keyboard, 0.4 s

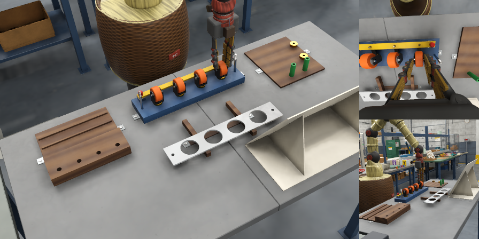R 98 889 1087, -1 100 0, 88 0 47, 33. Camera 992, -4 73 68, 100 5 0

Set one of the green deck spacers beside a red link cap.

> r6 w1
